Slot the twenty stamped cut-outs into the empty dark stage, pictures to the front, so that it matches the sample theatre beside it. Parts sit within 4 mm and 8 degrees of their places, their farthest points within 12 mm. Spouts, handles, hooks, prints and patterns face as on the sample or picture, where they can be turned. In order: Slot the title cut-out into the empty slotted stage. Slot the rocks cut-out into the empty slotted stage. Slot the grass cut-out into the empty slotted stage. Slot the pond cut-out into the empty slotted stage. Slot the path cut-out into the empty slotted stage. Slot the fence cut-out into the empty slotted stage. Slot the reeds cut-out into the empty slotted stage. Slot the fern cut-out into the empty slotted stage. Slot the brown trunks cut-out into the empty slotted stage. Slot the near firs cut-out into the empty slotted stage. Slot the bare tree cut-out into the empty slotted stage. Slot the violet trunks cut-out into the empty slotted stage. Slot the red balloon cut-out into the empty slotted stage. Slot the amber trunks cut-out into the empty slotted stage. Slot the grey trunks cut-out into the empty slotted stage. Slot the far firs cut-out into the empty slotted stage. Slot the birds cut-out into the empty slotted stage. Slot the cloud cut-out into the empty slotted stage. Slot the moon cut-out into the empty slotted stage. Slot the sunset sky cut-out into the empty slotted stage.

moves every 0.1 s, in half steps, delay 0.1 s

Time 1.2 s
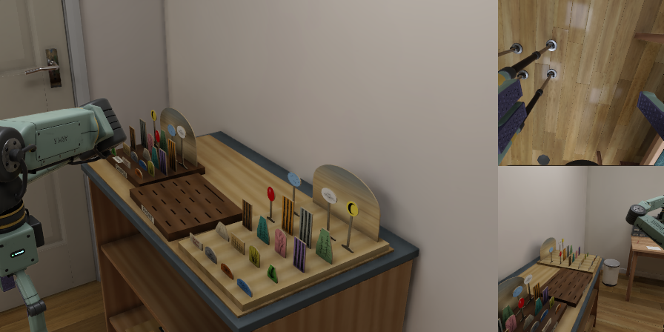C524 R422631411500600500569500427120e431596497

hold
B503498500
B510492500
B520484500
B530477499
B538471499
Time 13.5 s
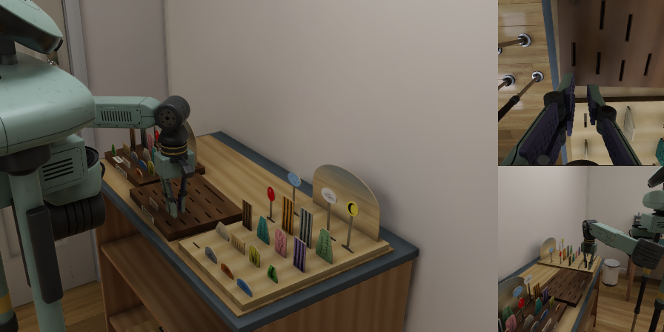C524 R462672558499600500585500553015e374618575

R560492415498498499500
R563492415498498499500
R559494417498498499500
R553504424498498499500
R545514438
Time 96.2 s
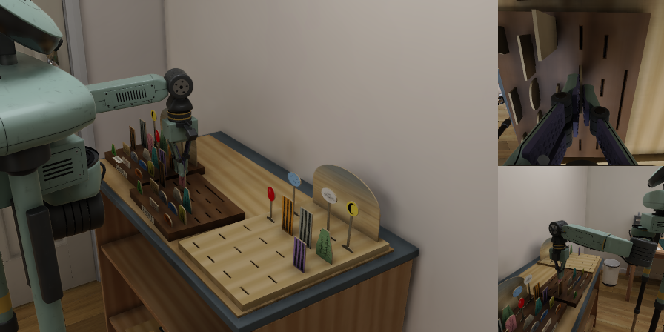C524 R457670613500600500586500551003e375619576

R500512500
R501510498
R501510498
R500508500
hold
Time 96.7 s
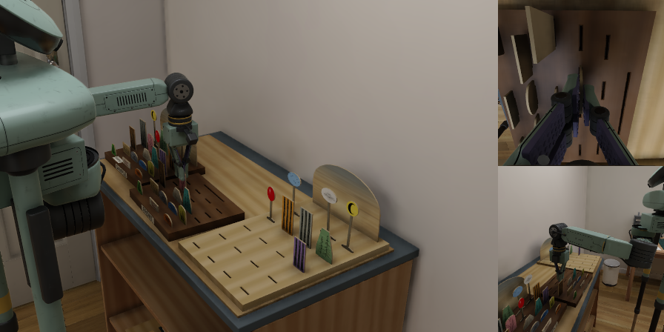C524 R457673613500600500586500551003e375621576

hold
hold
hold
hold
R497502500
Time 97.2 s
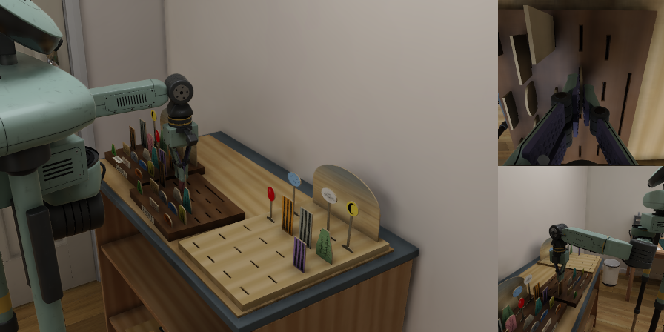C524 R457673613500600500586500551003e375621576

hold
hold
hold
hold
R500502500500500500510
R500502500500500500508
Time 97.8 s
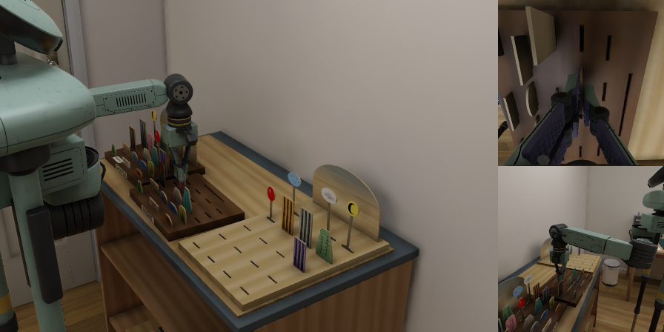C524 R456673613500600500586500551003e374621576

hold
hold
hold
hold
R502482501
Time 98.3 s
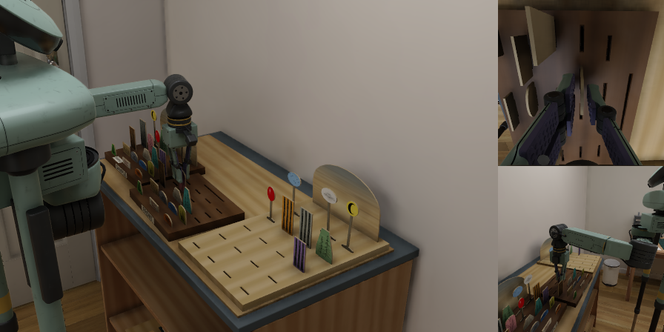C524 R456674613500600500586500551014e374621576

R503464500
R504450495
R511446486
R532458461
R551474436
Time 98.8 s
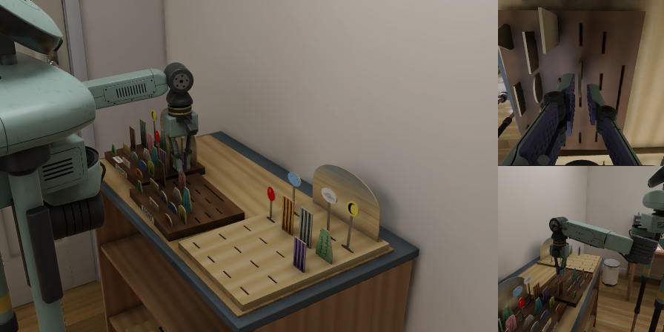C524 R459663611500600500586500551014e377615576

R564488420
R568494414500498500500
R571498411
R571496413
R571496413498498499500
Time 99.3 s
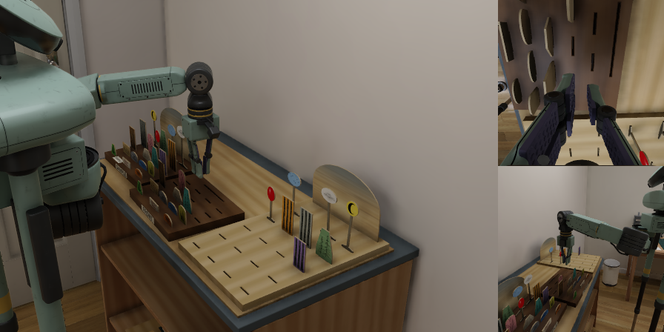C524 R476660589500600501586500552014e389610579

R568498414
R570498412
R572496412500498500500
R571496413
R570496412
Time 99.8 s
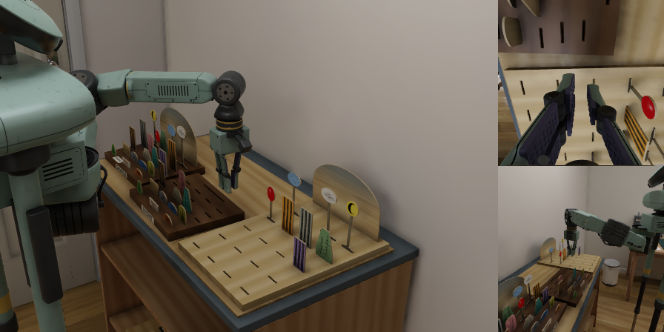C524 R495659566500600501585500553014e409605581

R571496411e593510503
R570496415498498499510e596516500
R571498413e597502488
R568496414
R568496414
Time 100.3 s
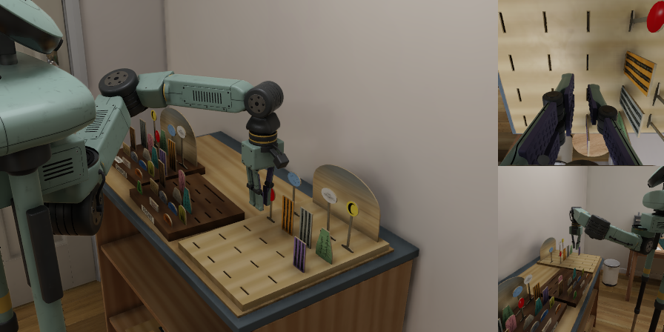C524 R514658543499600500584500554022e435604579

R571498413498498499500
R563508425
R551518436
R533526460
R516526479
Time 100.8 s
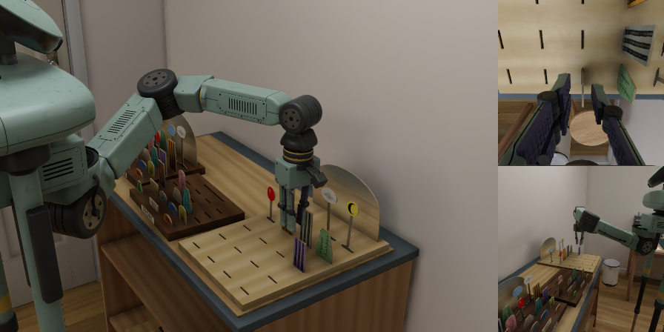C524 R531661522499600500584501555024e455604571

R505516494
hold
hold
hold
R499524502
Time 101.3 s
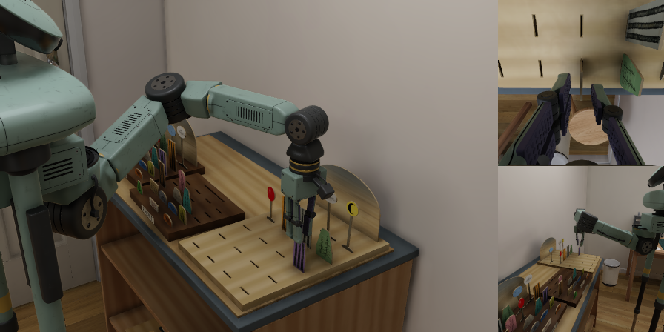C524 R532663521500600500584500555024e456605571

R500546500
R500544500
R500528500500500500476
R500514500
R500506500
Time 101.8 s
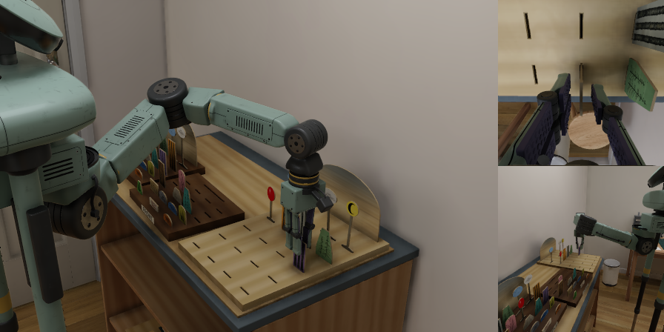C524 R532672521500600500583500555021e457608572

hold
hold
R500500500
R500498500
R500482500
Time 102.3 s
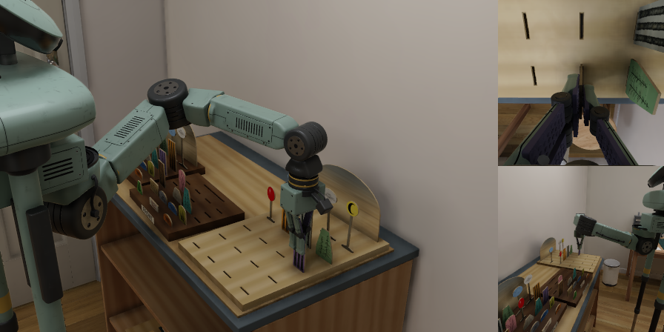C524 R532672521500600500584500555003e457609572

R500466500
R500472500
hold
hold
hold
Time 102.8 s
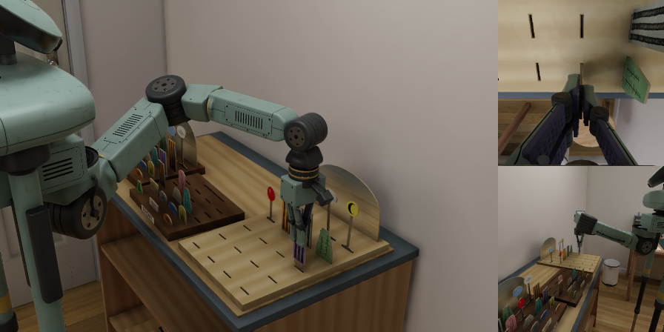C524 R532667521500600500584500555002e456606571

R492490507
R479482517
R456482537
R435488556
R422492566500502500500
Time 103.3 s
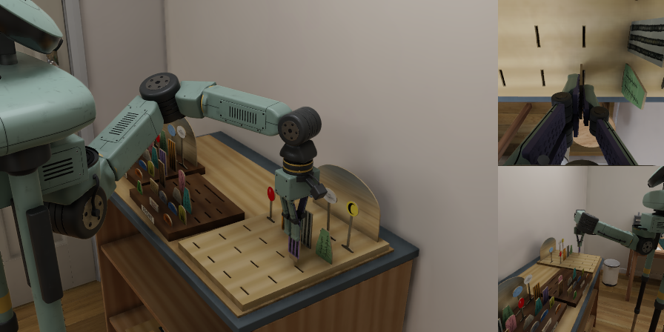C524 R525664527500600500584500555002e446605576

R418494568
R417494570
R419494569500502503500
R418494571500504503500
R418494571
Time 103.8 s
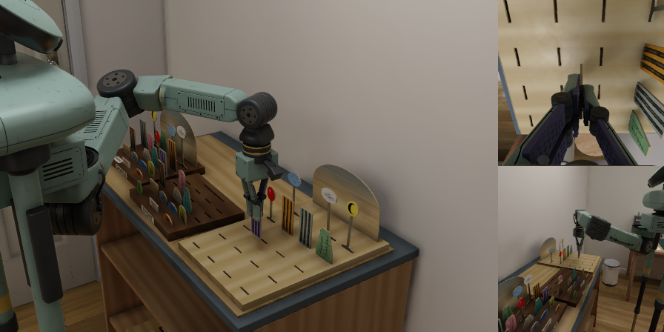C524 R503663545501600500585500553002e418607582

R417494570
R417494570502502501500
R419494569
R422496566499502502500
R428506561499502502500
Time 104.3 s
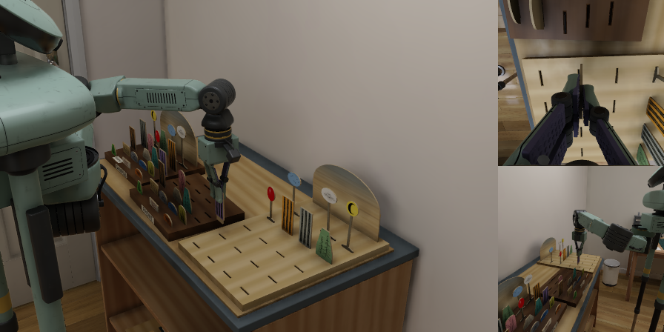C524 R481661563501600500586499552002e391612581

R439516554
R463524532
R483526515502500501500
R496518505
hold
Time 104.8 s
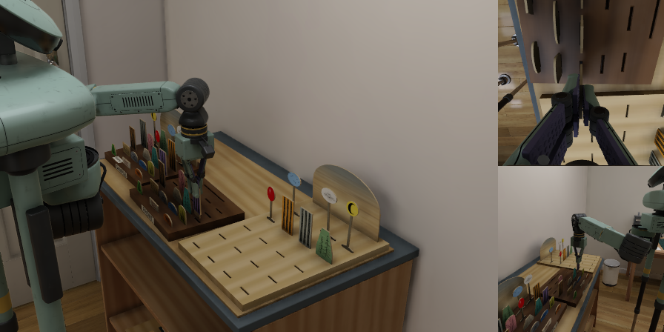C524 R470666573500600500586500551002e380617578

R500500500
hold
hold
R500504500
R498508499
R498512499
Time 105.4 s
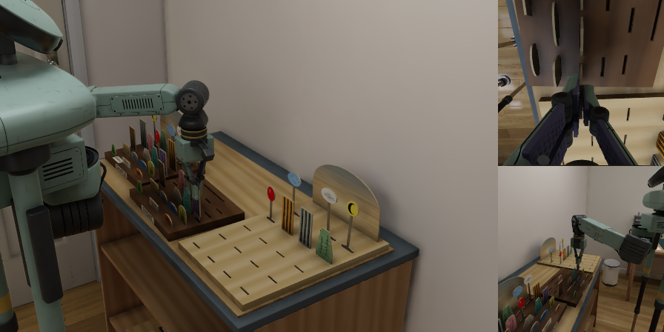C524 R470667573500600500586500551002e380618578

R500512500
R500512500
R501510498
R500512500
R500512500
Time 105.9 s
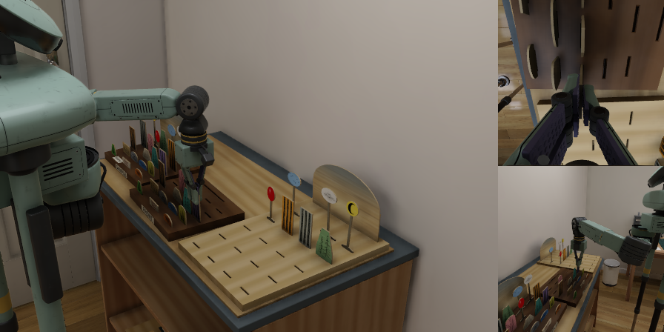C524 R470670573500600500586500551002e380619579

R500508500
hold
R500502500
hold
R500502500500500500510
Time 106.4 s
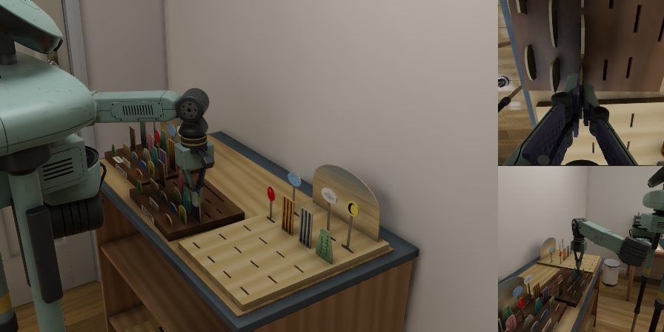C524 R470671573500600500586500551002e380620579

R500502500500500500508
hold
hold
hold
hold
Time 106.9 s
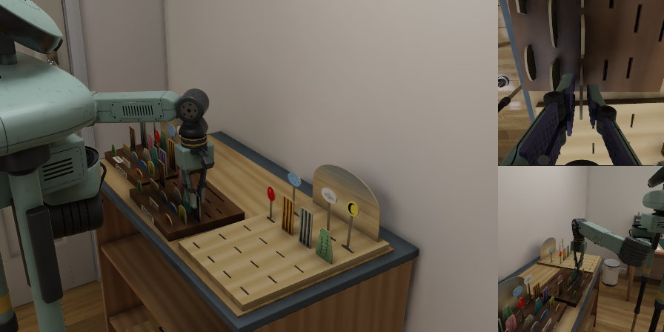C524 R470671573500600500586500551014e380620579

R500482500
R500462500
R502448501
R509442502
R533446503
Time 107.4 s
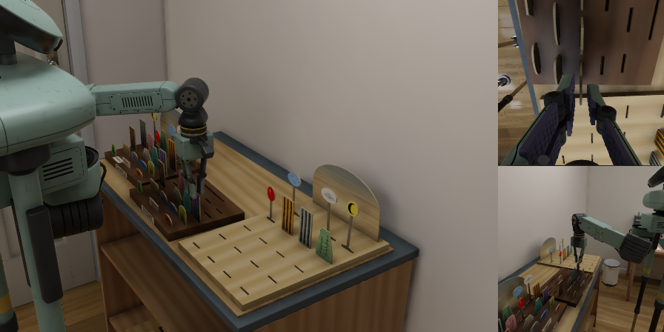C524 R470661573500600500586500551014e381615578

R560460503500498500500
R585474504
R595484504500498500510
R599490505500496500500
R599492505
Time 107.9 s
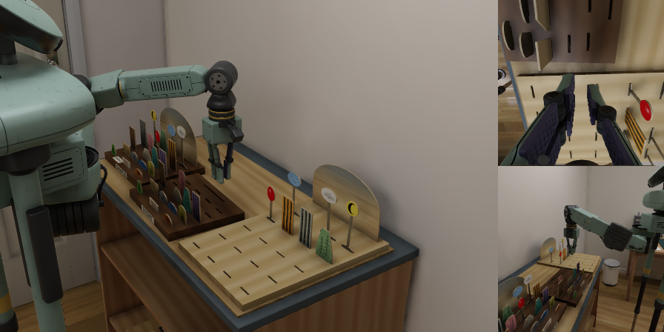C524 R492654574500600499585501553019e403609582

R599494505501496498500
R594496506
R584506506501498498500
R569518505501498498500
R543526503
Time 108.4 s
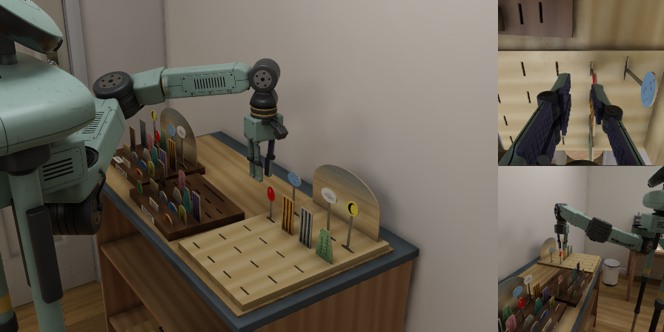C524 R515654576499600499584501555024e427608582

R519524502
R504516501
R500506500
hold
hold
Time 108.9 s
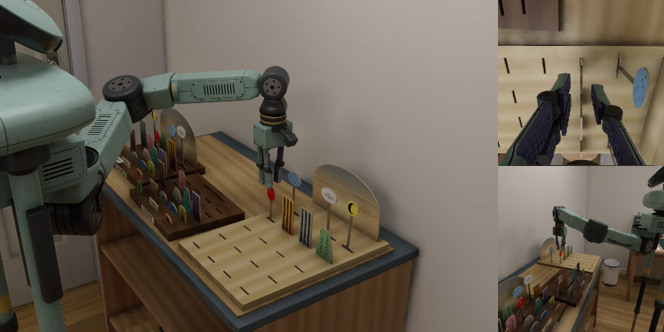C524 R518658576500600500583500555024e428610582

R500524500
R500544500
R500546500
R502528501500500500476
R500514500
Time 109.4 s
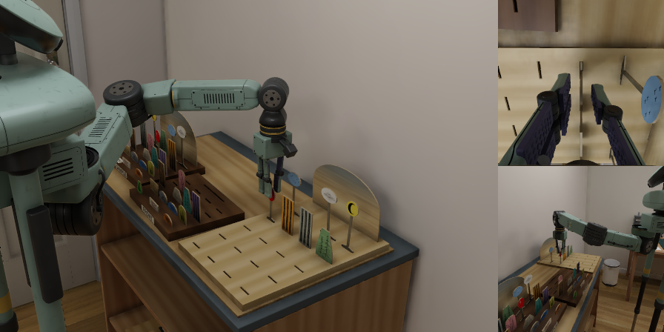C524 R518666576500600500583500555023e428613583

R500508500
hold
R500500500
hold
R500496500
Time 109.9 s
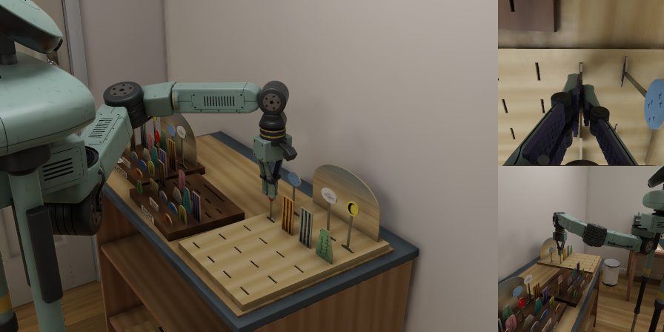C524 R518667576500600500583500555003e428614583

R500480500
R500466500
R501472498
hold
hold
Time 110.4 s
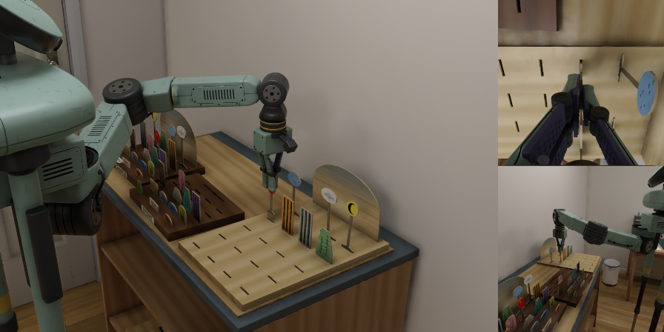C524 R518662576500600500584500555002e428611583

hold
hold
R488490506
R472482514
R445480526
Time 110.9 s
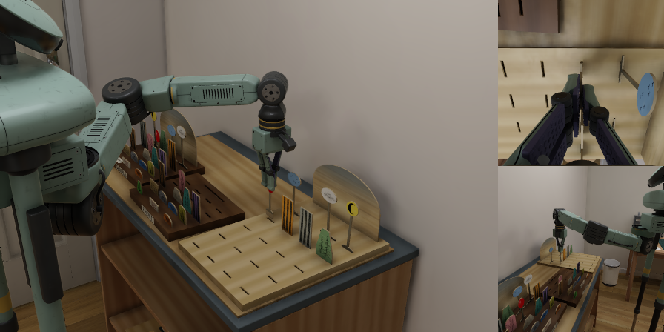C524 R515660577500600500583500555002e426611583

R421486538500502500500
R405490546
R402490546499504502500
R402490546
R402490546499504502500
